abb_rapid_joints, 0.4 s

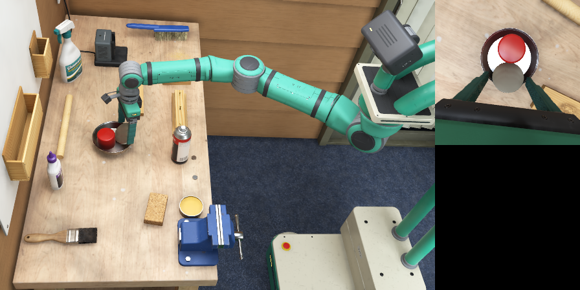R joints 38 89 -94 45 -87 83 -12, 835 -217 939, 7 2 -100, 34 -94 0, 98. Camera 764 946 2319, -15 -62 -77, -99 7 13
MoveAbsJ [37.6,89.2,-93.7,45.0,-87.0,82.7,-12.4], vmax, fine, tool0;
g_MoveTo 97.8;

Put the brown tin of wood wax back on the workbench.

MoveAbsJ [39.7,91.5,-92.8,50.2,-86.1,84.3,-9.6], vmax, fine, tool0;
g_MoveTo 100.8;
